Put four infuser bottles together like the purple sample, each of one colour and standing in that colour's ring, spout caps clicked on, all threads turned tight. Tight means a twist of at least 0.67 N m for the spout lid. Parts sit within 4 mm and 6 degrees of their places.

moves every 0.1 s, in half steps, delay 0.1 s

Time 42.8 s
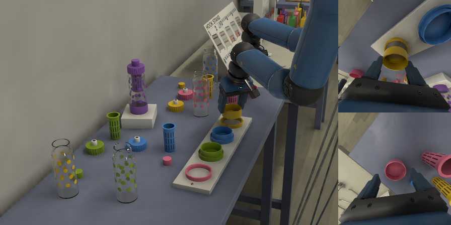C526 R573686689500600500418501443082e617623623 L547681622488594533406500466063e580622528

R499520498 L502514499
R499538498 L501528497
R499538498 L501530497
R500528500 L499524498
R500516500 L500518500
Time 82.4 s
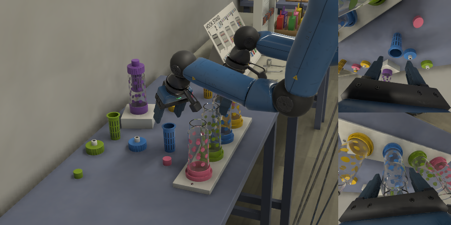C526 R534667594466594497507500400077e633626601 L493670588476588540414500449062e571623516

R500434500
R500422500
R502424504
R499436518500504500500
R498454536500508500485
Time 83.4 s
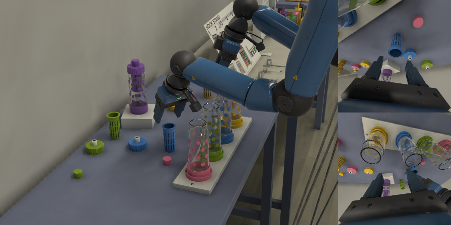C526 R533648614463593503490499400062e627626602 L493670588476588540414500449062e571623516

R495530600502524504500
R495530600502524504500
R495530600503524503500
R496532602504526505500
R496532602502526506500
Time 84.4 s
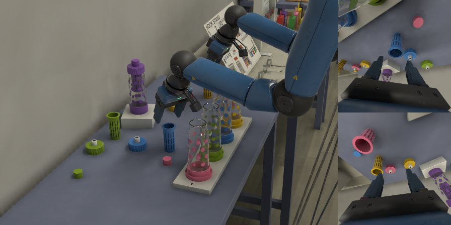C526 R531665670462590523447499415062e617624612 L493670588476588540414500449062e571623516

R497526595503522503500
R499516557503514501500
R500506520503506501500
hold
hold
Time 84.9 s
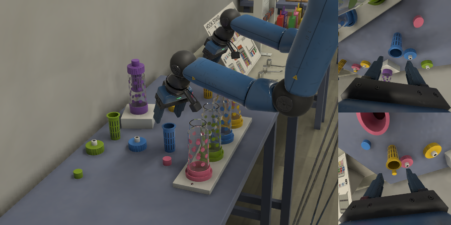C526 R530670686464589529436500423062e613623618 L493670588476589540414500449062e571623516

hold
hold
R497516499
R499530498
R500532500
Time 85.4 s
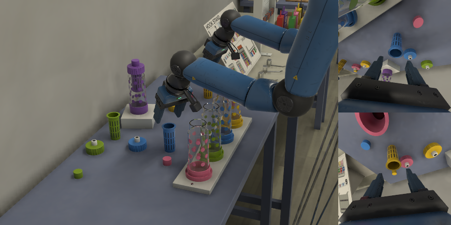C526 R530672686464589530436500423062e613623617 L493670588476588540414500449062e571623516

R500526500
R502514499
hold
R500500500
hold
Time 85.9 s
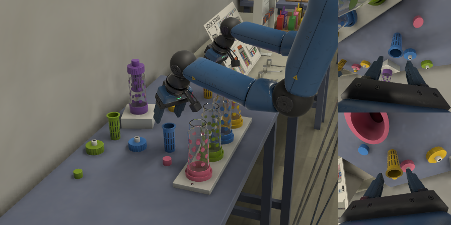C526 R530677686464588530436500423062e613623617 L493670588476588540414500449062e571623516

R500500500500500500473
hold
hold
hold
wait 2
R500496500500500500490
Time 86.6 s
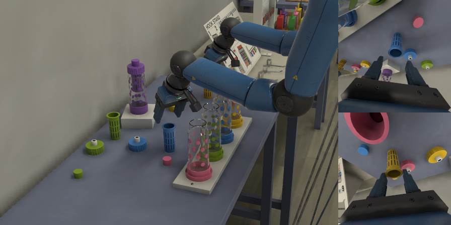C526 R530677686464588530436500423044e613623617 L493670588476588540414500449062e571623516

R500480500500500500490
R500464496
R505454481500496500500
R508446462500492500500
R512440442500488500500
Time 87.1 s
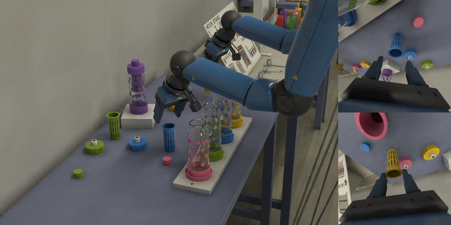C526 R531667682463588529438500421044e615624615 L493670588476588540414500449062e571623516

R517440429499486498500
R517440423499484498500
R517438423500482500500
R517438423498482501500
R517438423498484501500
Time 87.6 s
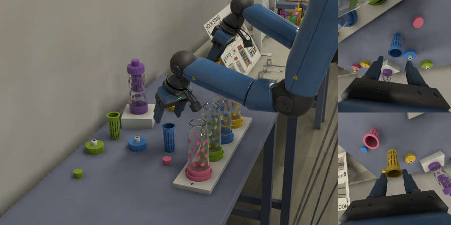C526 R536650661459588523451500413044e623626607 L493670588476588540414500449062e571623516

R517440423500484500500
R519440422499484498500
R518438420499484498500
R517440423500484500500
R516448426498484501500
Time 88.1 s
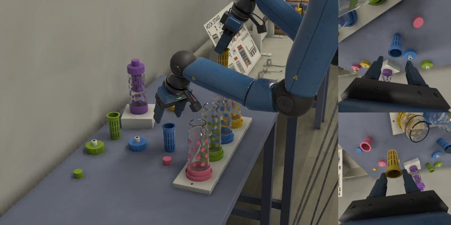C526 R541633640456588517464501407044e627626604 L493670588476588540414500449062e571623516

R517458427497484499500
R518474420499482498500
R517490419500482500500
R512498447498488501500
R505500481
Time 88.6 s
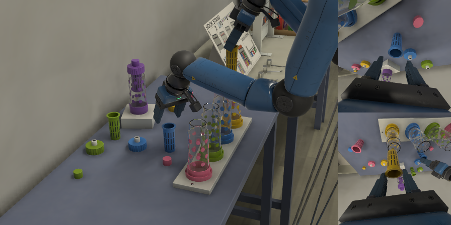C526 R545627621454588510478500402044e631626602 L493670587476588540414500449062e571623516

hold
hold
hold
hold
R500514500 L500514500
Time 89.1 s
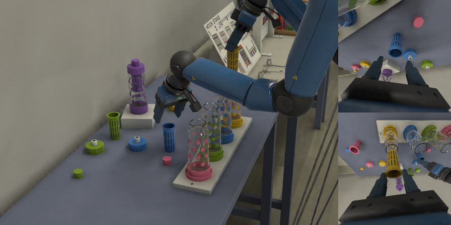C526 R545627621455589510479500402044e631626602 L493670588476588540414500449062e571623516

R500528500 L501530502
R500530500 L501532502
R501526502 L501526502
R501542502 L500516500
R500560500
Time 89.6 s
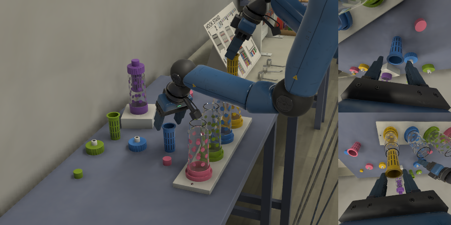C526 R545636621455589510479500402044e637626600 L493677588476589540414500449062e571623516

R502568499
R502564499
R502548499
R502528499
R500512500
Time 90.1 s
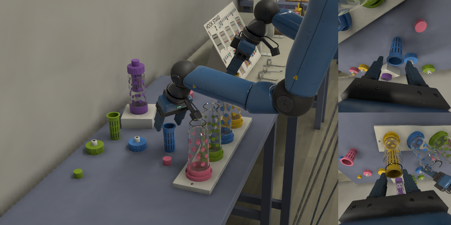C526 R545650621454589510479500402044e645625598 L493677588476588540414500449062e571623516

hold
hold
hold
R500500500500500500518 L500498500500500500473
hold
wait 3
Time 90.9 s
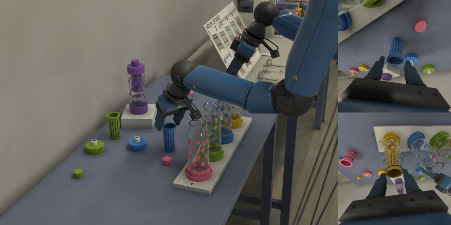C526 R545651621455589510479500402061e645625598 L493677588476588540414500449044e571623516

hold
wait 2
R500490500 L500484500
R500476500 L500456500
R501464508502502499500 L512434502
R504458524501508497500 L529426507
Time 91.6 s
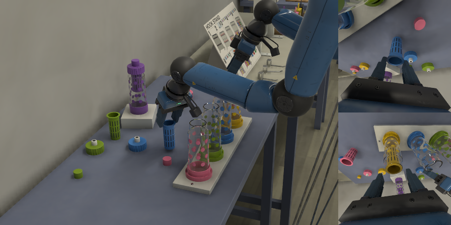C526 R545648621455589510478500402062e643626599 L493670588476588540414500449044e571624516

R506474545498514496500 L546424511
R511504565498518494500 L555420511
R511528576498522494500 L560416513
R511540580498524494500 L562416512
R512548584499524494500 L562416512
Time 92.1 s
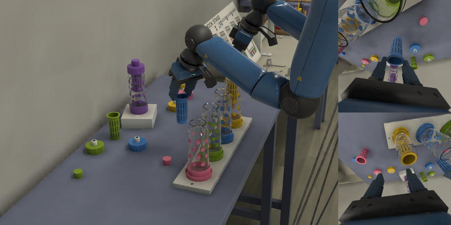C526 R547647637460591515463499407062e637626599 L507648591476588540414500449044e576624516

R513554586499524494500 L560416513499502498500
R513558586498524494500 L560424513
R511558587498524494500 L563436514
R513558586498526494500 L570458516
R513558586498526494500 L582480519
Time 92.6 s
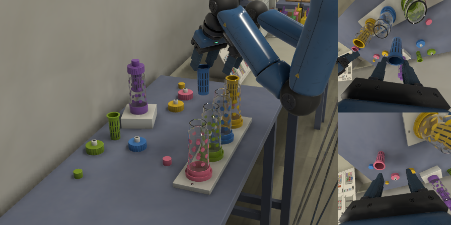C526 R550663660469593520443499418062e630626603 L524628594476588540414500450044e577624519

R511544565500520496500 L569494514500502500500
R506520530 L533500505
L507500501
R499498498500500500500
hold
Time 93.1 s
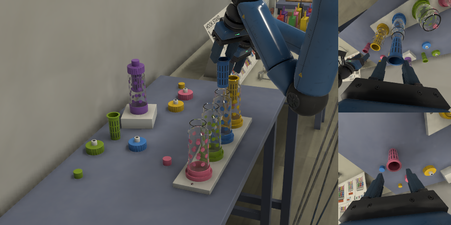C526 R552670671474594523434500425062e627626606 L536627596477589540413500450044e580624519

L500500500
R500510500 L501508502
R500524500 L500520500
R499532498 L500528500
R499530498 L500526500
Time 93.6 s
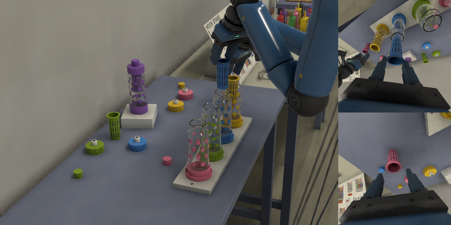C526 R552674671474594522434500425062e627626606 L535630597477589540413500451044e581625516

R502520499 L500534500
R500508500 L499552498
R500502500 L500566500
L502570499
L502558499
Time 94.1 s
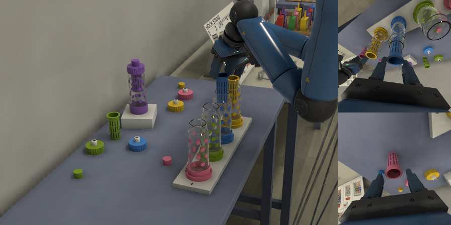C526 R552677671474594523434500425062e627626605 L535644597477589540413500451044e585626510

L499538498
L499520498
hold
hold
hold
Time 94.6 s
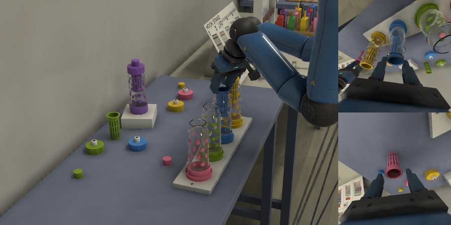C526 R552677671474594523434500425062e627626605 L535651596477589540413500451044e586626508

R500500500500500500473 L500498500500500500518
hold
hold
hold
hold
hold
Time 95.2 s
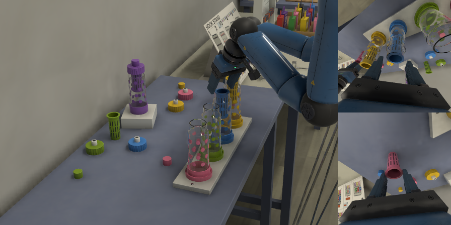C526 R552677671474594523434500425044e627626605 L535651596477589540413500451062e586626508

R500488500500500500490 L500492500
R500472500 L500478500
R494460492500498500500 L495466493500498500500
R480454478500494500500 L485458480500492500500
R463454459500488500500 L470468461500486500500
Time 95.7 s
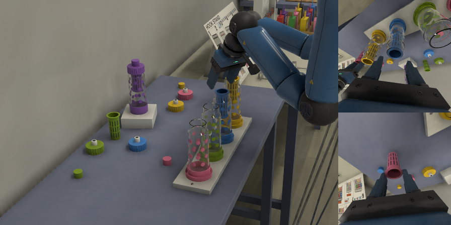C526 R550669669474594522436500423044e627626606 L534644594476589540414500448062e585626509

R445458439500480500500 L454490444500482500500
R435462426500476500500 L443508429500476500500
R435462419500476500500 L437514418500472500500
R438462418498476501500 L434516417498472501500
R442462416498476501500 L434516417498472501500
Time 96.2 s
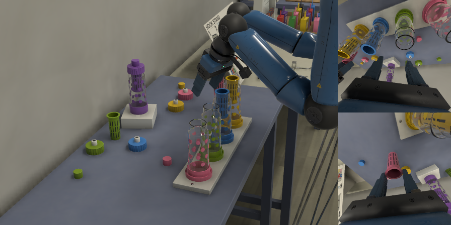C526 R534658649470594517453500412044e621626607 L518645575468589533428500431062e588626504

R446464415498474501500 L435518419500472500500
R449462413500474500500 L440526421500474500500
R455462411500476500500 L441532423498474501500
R456462408498476501500 L441536423499474503500
R460464406498474501500 L438540422499474503500
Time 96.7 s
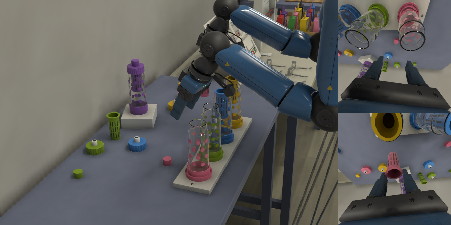C526 R520648625467594509475500403044e612624605 L501653553461589525448501415062e590626502

R466462406500474500500 L438540422498474501500
R470462404500474500500 L438538422498474501500
R473464403497474499500 L438538422498472501500
R479464400497474499500 L439540420498472501500
R483462401500474500500 L439540420500474500500
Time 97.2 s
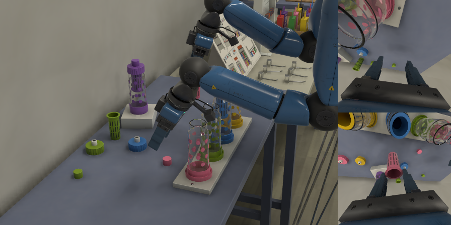C526 R512638598466594500499500400044e602621600 L484664532456589514470500404062e586626503

R488462401500474500500 L440538421500474500500
R490462400498474501500 L440538421499474503500
R494466400498476501500 L454530439499480503500
R499474402500476500500 L477514471498490501500
R506482402500476500500
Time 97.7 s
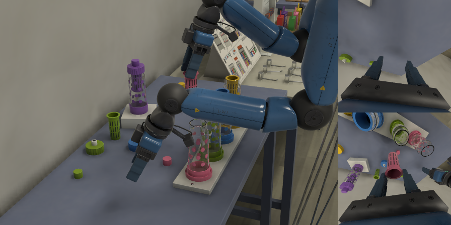C526 R510629570466594493523501403044e594618592 L471672515454589505489500401062e578626504

R508488398498476501500
R511492395498476501500 L503498501
R515496393499476498500
R514498418499480498500
R506498463
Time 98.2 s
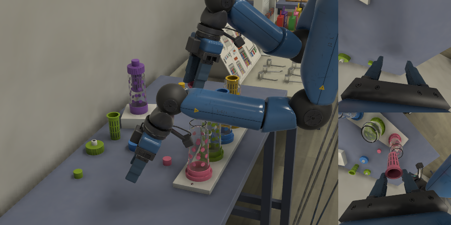C526 R513627543469594486543500410044e592614582 L472672515454589505489500401062e578626504

hold
hold
hold
hold
R500514500
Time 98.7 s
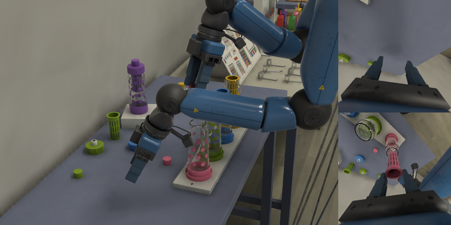C526 R513627543469594485544500410044e592614581 L472672515454589505489500401062e578626504

R500528500
R499530503
R501528502
R501542502
R500560500
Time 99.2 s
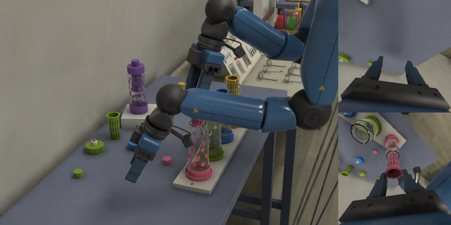C526 R513636543469594485544500410044e595616583 L472672515454589505489500401062e578626504

R500570500
R500566500
R502548499
R502526499
R503512501
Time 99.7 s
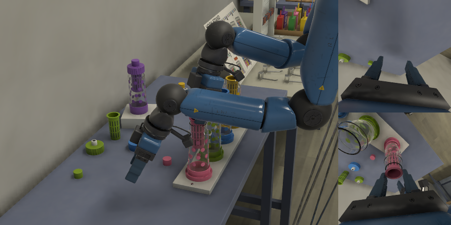C526 R513651542469594485544500410044e599619585 L472672515454589505489500401062e578626504

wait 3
R500498500500500500518
hold
hold
R500500500
hold
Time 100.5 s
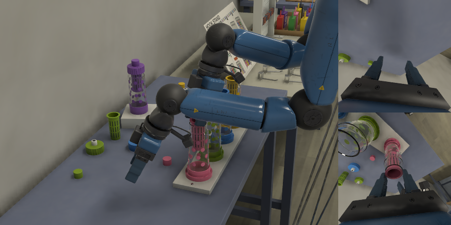C526 R513651543469594485544500410046e600619585 L472672515454589505489500401062e578626504

hold
R500496500 L500492500
R500484500 L500458500
R498470501 L500420500
R490460511499502503500 L500402500
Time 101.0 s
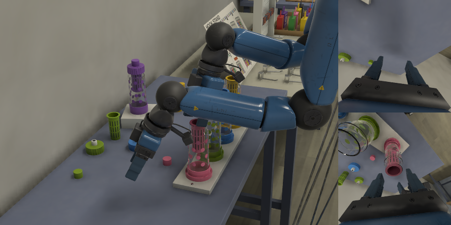C526 R513650543469594485544500410062e599619585 L472668515454589505489500401062e578626504

R476460526498506505500 L501408502
R457476542498510505500 L501444502
R441494556497512508500 L498482501
R432504564496514511500
R428506570496514511500
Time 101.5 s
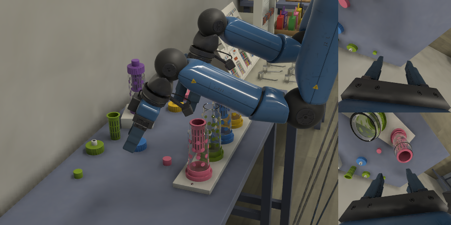C526 R502643553463592485537500407062e594617588 L472650515454589505489500401062e574625504

R429506572497516512500
R429504572497516512500
R429504572498516512500
R427504573498516512500
R427506573497516512500
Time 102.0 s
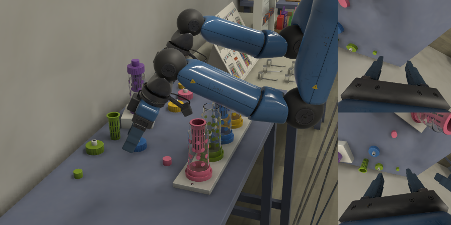C526 R482645573452587489523500403062e585613594 L472650515454589505489500401062e574625504

R429506572497516514500
R429504572499516513500
R429504572500516511500
R429504572499516513500
R427504573499516513500
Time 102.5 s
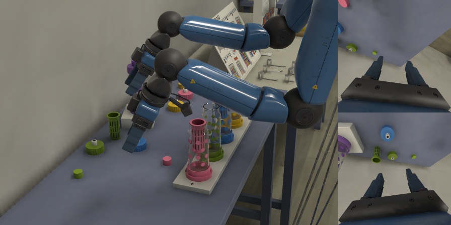C526 R462646593441581495508500400062e575606600 L471651515454589505489500401062e574625504

R427504573501516513500
R433502566500516511500
R461502541501510506500
hold
R501498497501500502500
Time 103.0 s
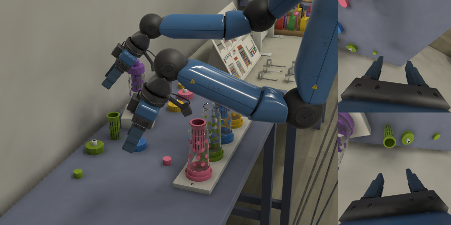C526 R446648609435576502496500400062e565596604 L471651515454589505489500401062e574625504

hold
L502498499
R500500500
R500504500 L500504500
R500516500e500516500 L500516500e500516500
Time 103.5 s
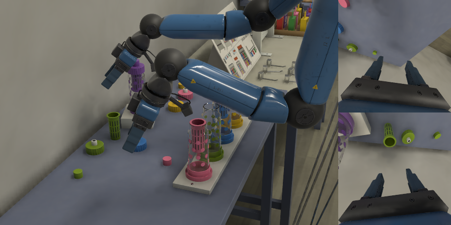C526 R446647608434575503496500400062e565597604 L472650515454589505489500401062e574625504

R500532500e500534500 L500532500e500534500
R500546500e500544500 L500544500e500544500
R500552500e500542500 L500552500e502544499
R500548500e500542500 L500550500e504542500
R500540500e500540500 L502542499e502540499
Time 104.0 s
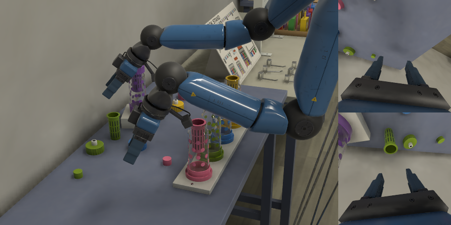C526 R446659609434575503496500400062e565607604 L471662515454589505489500401062e574636504

R500538500e500540500 L502538499e500540500
R502538499e500542500 L502538499e500540500
R500532500e502542499 L500534500e498540501
R500520500e502536499 L500520500e496534500
hold
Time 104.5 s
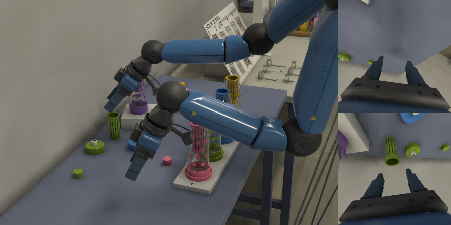C526 R446669609434575503496500400062e565618604 L472672515454589505489500401062e574647504

hold
hold
hold
hold
R500518500
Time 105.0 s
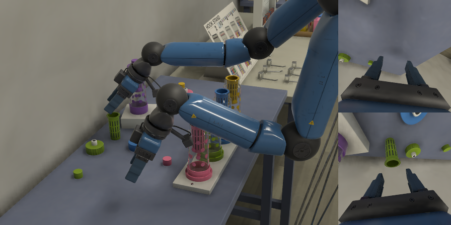C526 R446669609434575503496500400062e565618604 L472672515454589505489500401062e574647504

R500534500
R503534501
R503524501
R502514499
hold
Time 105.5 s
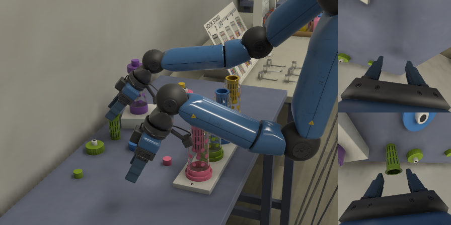C526 R447676609434575503496500400062e564618604 L472672515454589505489500401062e574647504

R500500500
hold
R500500500500500500473
hold
hold
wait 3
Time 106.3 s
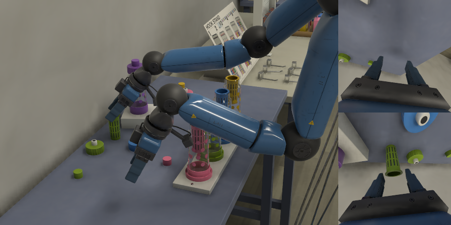C526 R447676609434575503496500400045e564617604 L472672515454589505489500401062e574647504

hold
hold
R500496500500500500490
R500482500
R503464497
R515454485500498500500
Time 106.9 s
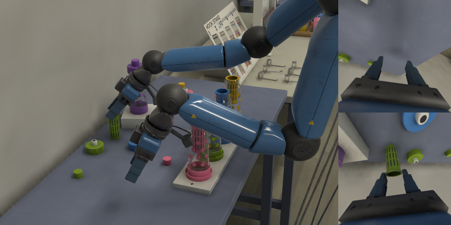C526 R447674609434575503496500400044e565619604 L471672515454589505489500401062e574647504

R530448468500496500500
R548448449500494500500
R563448438500490500500
R570448435500490500500
R572448439500490500500
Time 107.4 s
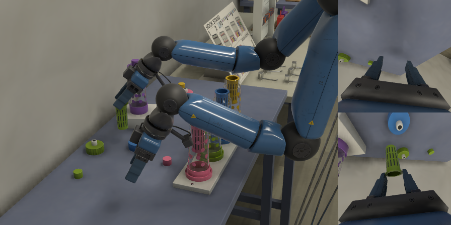C526 R459659597434575499502500400044e578630599 L472672515454589505489500401062e574647504

R575450442500490500500
R577450445499488498500
R579448451499488498500
R582448454500490500500
R586450456500490500500
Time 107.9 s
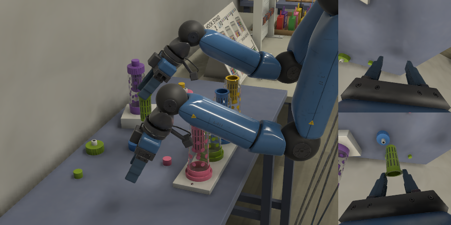C526 R480645582434575492512500401044e590638595 L472672515454589505489500401062e574647504

R586450461500488500500
R587448465499488498500
R589448468499490498500
R588452473500490500500
R586460478502490499500
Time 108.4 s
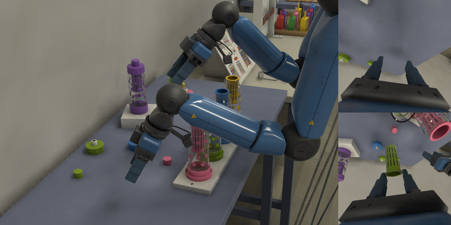C526 R504631572435575485522500402044e600642594 L472672515454589505489500401062e574647504

R592476482501490497500
R590490485499490498500
R556498493
R519500498 L501500502
hold
